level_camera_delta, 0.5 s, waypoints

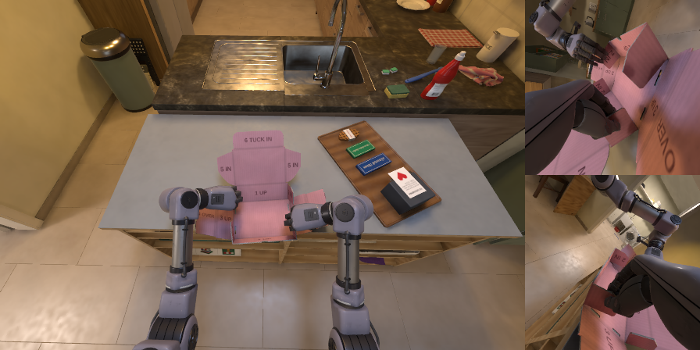R 108 690 228, -20 96 21, -97 -17 -16, 0, tips 15 40 124, 21 52 125, 5 53 125, -11 53 122, -28 49 110. L -107 695 330, 18 81 56, -98 9 19, 0, tips 15 -41 125, 21 -55 126, 5 -53 125, -11 -51 121, -29 -50 109. Base. Head 0 58. Camera 1597, 0 85 53, 100 0 0

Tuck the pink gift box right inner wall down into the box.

R499507532479500501500t503523490i499486494m500494497r501495497l500501500 L500515499518500500500t503474488i499516493m500505498r500503499l500500500 B500500500
